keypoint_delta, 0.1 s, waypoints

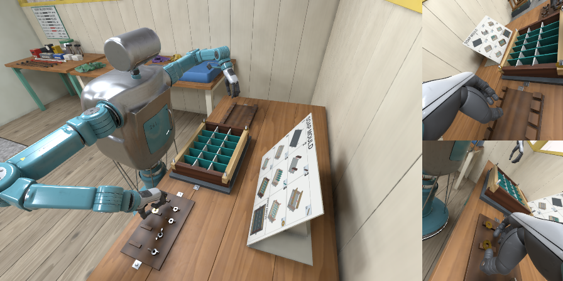R -247 636 399, 0 100 0, 70 0 72, 19, tips 17 23 107, 17 71 108, 6 44 74. L 81 490 1008, 0 100 0, -55 0 84, 18, tips 15 -30 124, 21 -63 126, 4 -63 125. Base. Camera 660, -4 63 78, 100 7 0

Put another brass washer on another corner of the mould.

R499513500504499502497499496i500500500m500500500 L500500500498501504502501496t499500500i500499500 B500500500
